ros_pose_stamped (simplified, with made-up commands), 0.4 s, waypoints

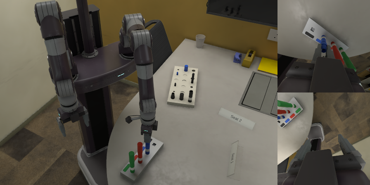R 342 -264 318, 0 0 -100, 0 -100 0, 94. L 444 40 150, 1 0 -100, 73 -68 1, 18. Base. Camera 1148 -443 1184, -64 40 -65, 54 84 -1
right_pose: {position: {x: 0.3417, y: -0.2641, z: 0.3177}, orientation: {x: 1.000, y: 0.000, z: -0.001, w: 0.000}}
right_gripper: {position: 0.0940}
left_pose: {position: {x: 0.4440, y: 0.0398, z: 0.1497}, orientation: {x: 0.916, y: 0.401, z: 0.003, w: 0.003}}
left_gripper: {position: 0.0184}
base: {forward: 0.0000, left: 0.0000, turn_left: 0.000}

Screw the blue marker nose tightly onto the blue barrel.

right_pose: {position: {x: 0.3420, y: -0.2631, z: 0.3180}, orientation: {x: 1.000, y: 0.000, z: 0.000, w: 0.001}}
left_pose: {position: {x: 0.4440, y: 0.0398, z: 0.1477}, orientation: {x: 0.999, y: -0.042, z: 0.000, w: -0.001}}
left_gripper: {position: 0.0001}
base: {forward: 0.0003, left: 0.0004, turn_left: 0.000}
